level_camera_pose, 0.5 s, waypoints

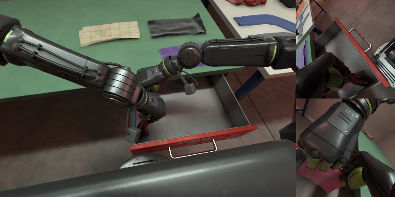R -23 462 279, -23 97 -2, -96 -23 -17, 0, tips 18 31 124, 20 47 125, 5 46 125, -12 47 121, -28 49 109. L 0 463 183, -22 97 3, -96 -22 -17, 0, tips 14 -37 125, 22 -52 126, 4 -51 127, -13 -47 121, -28 -49 109. Base. Head -10 60. Camera 1292, 0 87 50, 100 0 0
R494615320477597498404477483000t500500500i500500500m500500500r500500500l500500500 L500616296478597503404478483000t500500500i500500500m500500500r500500500l500500500 B500500500 E500500

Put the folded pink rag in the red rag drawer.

R496623320467594497407467484000t499515495i499490496m500496498 L502623296467594501407468483000t503479492i498512495m501507496
